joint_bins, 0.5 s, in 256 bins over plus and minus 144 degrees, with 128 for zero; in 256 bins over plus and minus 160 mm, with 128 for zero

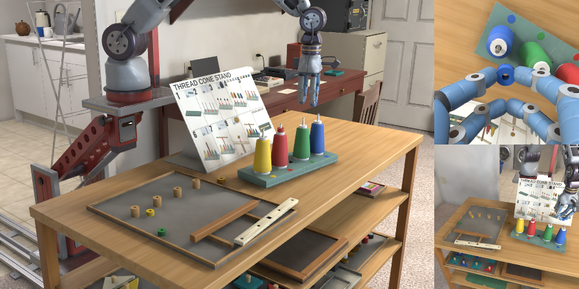R joints -23 42 87 0 51 93, 784 247 205, -1 0 -100, 34 -94 -1, 14, tips 19 -15 146, 18 14 146, -18 5 143, -18 -7 143. Torso joints 535. Base. Camera 1521 -1093 564, -61 73 -32, 77 64 0

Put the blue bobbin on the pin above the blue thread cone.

128 129 128 128 127 128 0 128 128 128 128 128 128 128 128 128 128 128 128 128 128 128 128
